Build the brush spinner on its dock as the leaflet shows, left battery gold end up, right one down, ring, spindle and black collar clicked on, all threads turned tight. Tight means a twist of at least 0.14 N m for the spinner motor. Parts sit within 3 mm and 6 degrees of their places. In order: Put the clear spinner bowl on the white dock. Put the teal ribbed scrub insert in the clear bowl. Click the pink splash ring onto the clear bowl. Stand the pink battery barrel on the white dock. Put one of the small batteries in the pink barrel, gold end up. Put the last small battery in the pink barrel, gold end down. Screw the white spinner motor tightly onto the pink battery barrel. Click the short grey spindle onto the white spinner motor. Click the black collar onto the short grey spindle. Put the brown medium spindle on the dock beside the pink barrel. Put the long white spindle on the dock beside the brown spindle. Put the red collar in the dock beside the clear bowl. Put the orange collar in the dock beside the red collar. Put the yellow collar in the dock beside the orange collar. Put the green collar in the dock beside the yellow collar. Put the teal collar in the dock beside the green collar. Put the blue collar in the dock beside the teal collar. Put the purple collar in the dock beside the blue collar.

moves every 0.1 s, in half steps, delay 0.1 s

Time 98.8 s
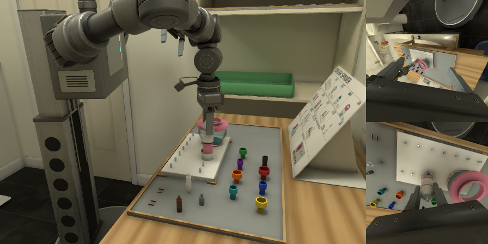C520 R517581449500600500493500600031e491490400 L488529551493580441553553566110e458431561

hold
R501500502500500500500
hold
hold
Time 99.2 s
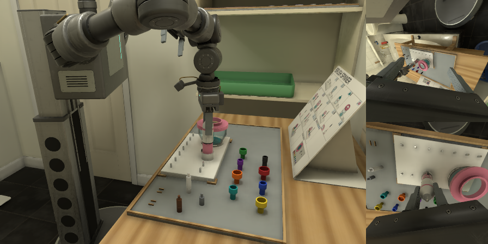C520 R517581449500600500494500600031e491490400 L488529551493580441553553566110e458431561

R501502502500500500510
hold
hold
hold
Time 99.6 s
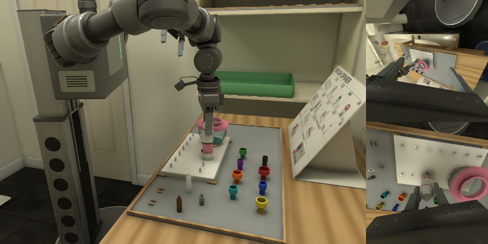C520 R518582450500600499494501600041e491490400 L488529551493580441553553566110e458431561

hold
R497498499
R497498499500484500500
R500498500500458500500
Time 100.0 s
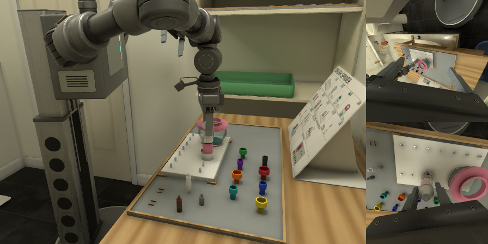C520 R517581449500600500491500600041e491490400 L488529551493580441553553566110e458431561

R500500500500428500500e498492501
R500500500500402500500
R500500500500386500500
R501500502500378500500e499492503
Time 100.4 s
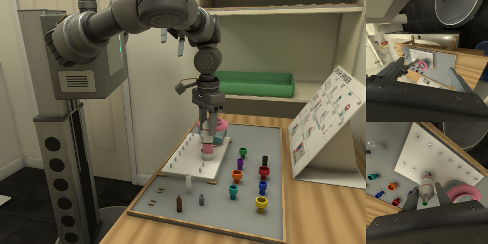C520 R517582449500600500437500577041e491489400 L488529551493580441553553566110e458431561

R500500500500378500500
R500500500500378500500e498486505
R498500501500378500500
R500498500500378500500
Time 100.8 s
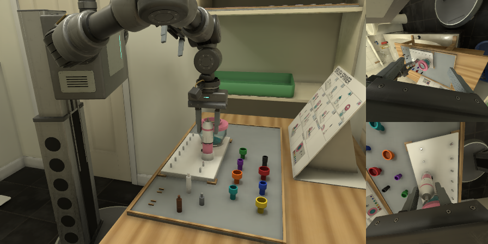C520 R517582449500600500400500506041e490487401 L488529551493580441553553566110e457431561

R500498500500378500500
R500500500500380500500e499486507
R500500500500378500500
R500500500499376498500
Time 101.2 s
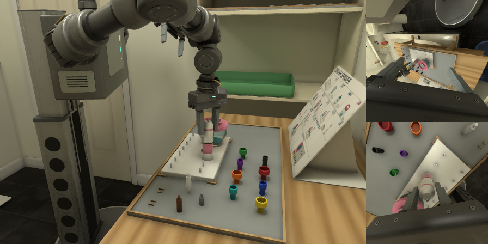C520 R517582449500600500428500431041e490485402 L488529551493580441553553566110e457431561

R500500500500378500500
R500500500500378500500e501490506
R500500500500378500500
R500498500500376500500
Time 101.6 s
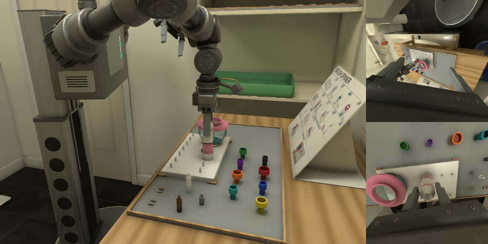C520 R518582449500600500502500400041e490483403 L488529551493580441553553566110e458431561

R498500501500378500500e500510496
R500500500500378500500
R500502500500378500500
R500500500500378500500
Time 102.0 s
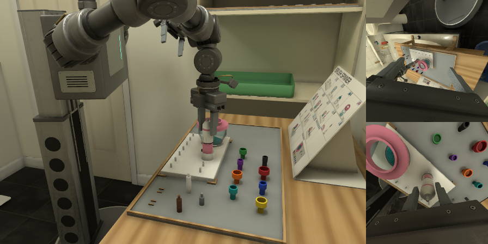C520 R517582449500600500575500434041e490484402 L488529551493580441553553566110e457431561

R500498500500390500500
R500498500500406500500
R500500500500434500500e499492503
R500500500500468500500
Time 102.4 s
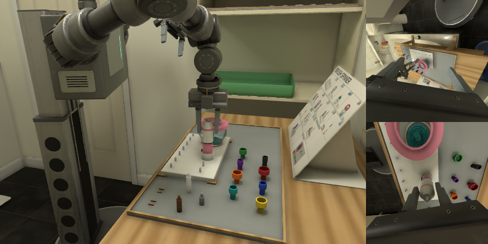C520 R517582449500600500600500492041e490483402 L488529551493580441553553566110e457431561

R500500500500490500482
hold
hold
hold
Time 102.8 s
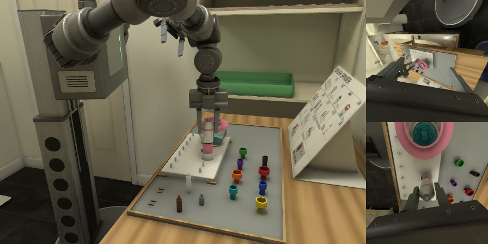C520 R518582449500600500600500497032e490483403 L488529551493580441553553566110e457431561

hold
hold
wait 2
R498500501500528500500
R498500501500558500500
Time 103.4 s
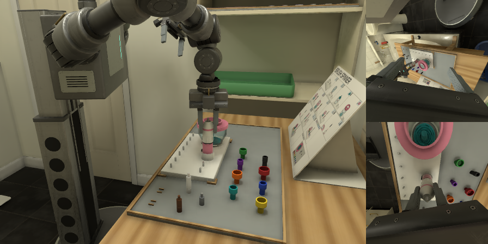C520 R517582449500600500600500491032e490483403 L488529551493580441553553566110e457431561

R500500500500590500500
R500500500500608500500e501506497
R500500500500618500500
R498500501500620500500
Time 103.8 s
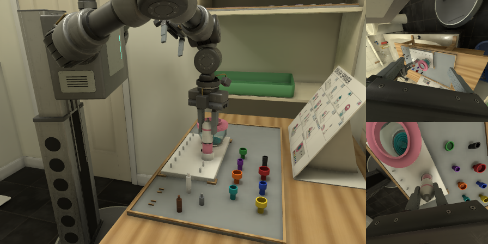C520 R517582449500600499572499431031e490484402 L488529551493580441553553566110e457431561

R498500501502622499500e499510494
R499500503502622499500
R499500503502624499500
R501500502500622500500e501506497
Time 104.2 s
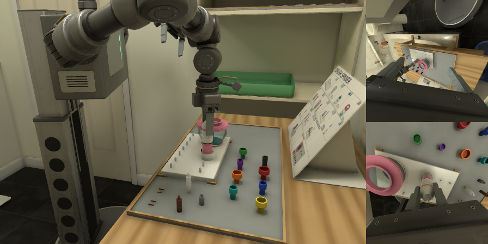C520 R517582449501600499498499400032e490487401 L488529551493580441553553566110e458431561

R501500502503622501500
R501500502503622501500
R499500503502622499500e500508496
R499500503502622499500
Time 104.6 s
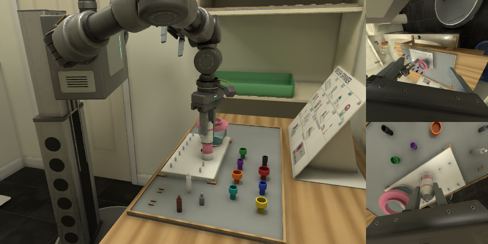C520 R517582449500600500425500433031e491488400 L488529551493580441553553566110e457431561

R499500503500622500500
R501500502500624500500e500508496
R501500502502622499500
R501500502502622499500
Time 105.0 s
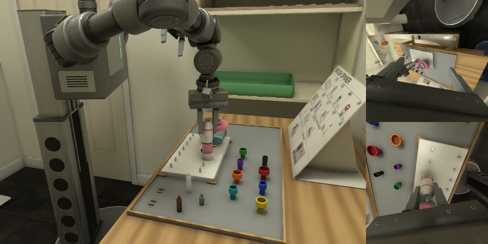C520 R517582449500600499400500510031e491490400 L488529551493580441553553566110e457431561

R501500502502622499500e499510494
R501500502502622499500
R501500502502622499500e497496499
R501500502500620500500e499484507
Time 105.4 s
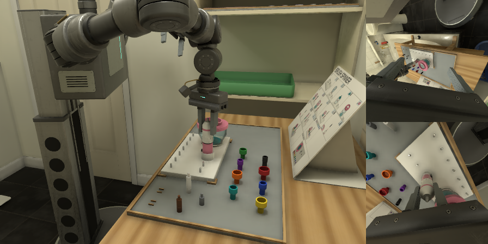C520 R517582449500600500439500580031e491491399 L488529551493580441553553566110e457431561

R501500502500604500500
R500500500499582498500
R500500500501550497500
R500500500502520499500
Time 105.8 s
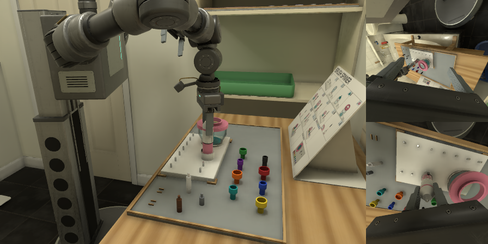C520 R517582449500600499492501600031e491490400 L488529551493580441553553566110e457431561

hold
hold
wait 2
R501500502500500500510
hold
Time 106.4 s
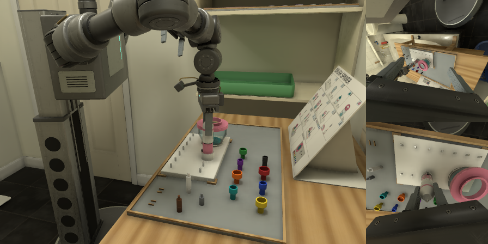C520 R517582449500600500494500600031e491490400 L488529551493580441553553566110e457431561

hold
R500500500
R499500498500496500500
R499498498500472500500
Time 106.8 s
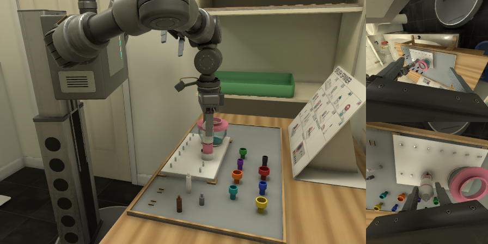C520 R517582449500600500493500600041e491490400 L488529551493580441553553566110e457431561

R500498500500444500500e499490503
R500500500500412500500
R500500500500392500500
R500500500500380500500e499490503
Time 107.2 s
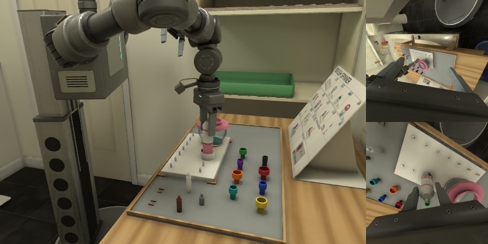C520 R517582449500600500445500583042e491489400 L488529551493580441553553566110e457431561

R500500500500378500500
R500500500500376500500
R499500503500376500500e500492504
R500498500500376500500
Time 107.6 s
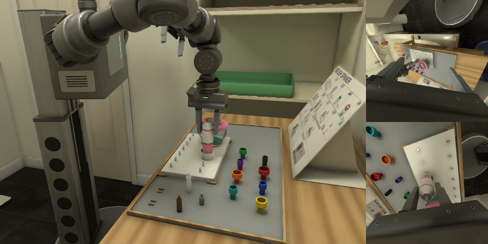C520 R517582449500600500401500515042e491487401 L488529551493580441553553566110e458431561

R500498500500378500500e498486505
R500500500500378500500
R501500502500378500500
R500500500500378500500e499492503
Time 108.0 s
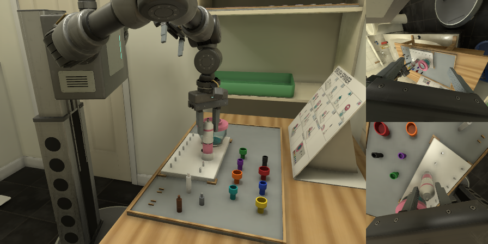C520 R517582449500600500422500438042e490485402 L488529551493580441553553566110e458431561

R500500500500378500500
R500500500500378500500e498486505
R498500501500378500500
R500498500500378500500e499500498
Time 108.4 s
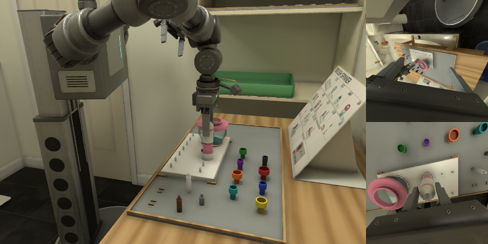C520 R518582449500600500492500400042e490483403 L488529551493580441553553566110e457431561

R498500501500378500500
R500500500500378500500
R499500498500378500500
R500498500500376500500
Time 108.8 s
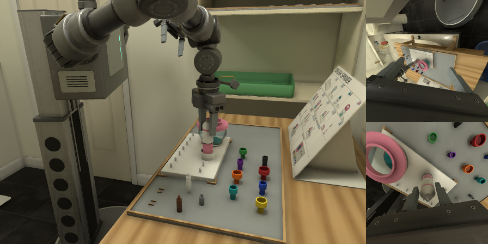C520 R517582449500600500568500427042e490484403 L488529551493580441553553566110e457431561

R500500500500380500500
R500500500500396500500
R500500500500420500500
R500500500500452500500
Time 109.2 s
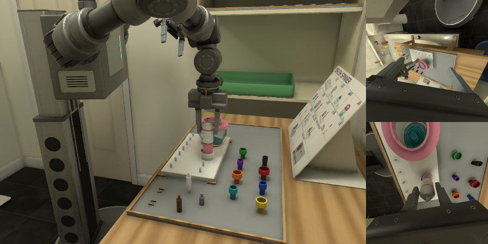C520 R517582449500600500599500488041e490483403 L488529551493580441553553566110e457431561

R500500500500480500500
hold
hold
R500500500500500500482
hold
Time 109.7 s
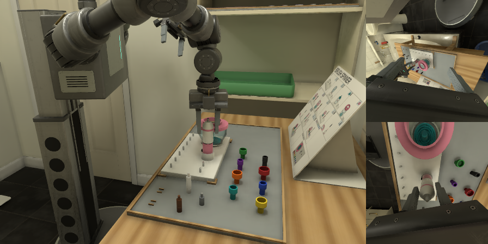C520 R517582449500600500600500497041e490483403 L488529551493580441553553566110e457431561

hold
hold
hold
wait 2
R498500501500528500500e500494504
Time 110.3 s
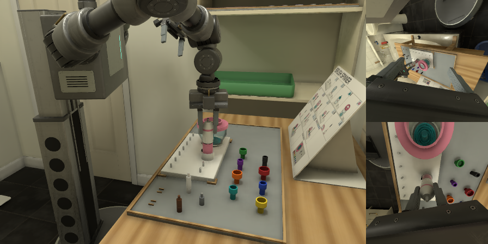C520 R518582449500600500600500498032e490483403 L488529551493580441553553566110e457431561

R498500501500558500500
R498500501500590500500
R501500502502608499500
R501500502502618499500
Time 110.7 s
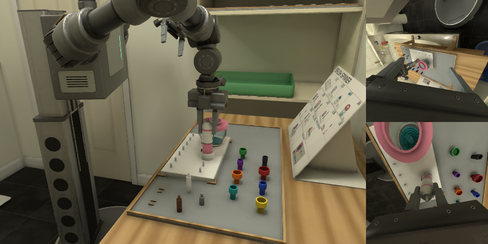C520 R517582449500600499585499447032e490484403 L488529551493580441553553566110e457431561

R501500502502622499500e500508496
R501500502502624499500
R501500502502622499500
R501500502500620500500
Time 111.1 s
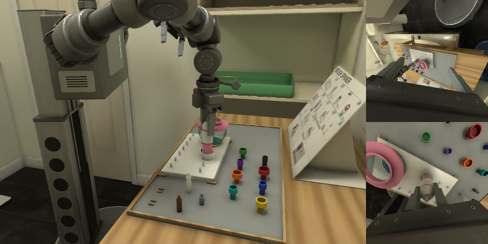C520 R517582449500600500519500402032e490486402 L488529551493580441553553566110e457431561

R500500500500622500500e500506496
R500500500502624499500
R501500502502624499500
R501500502500622500500e501508497
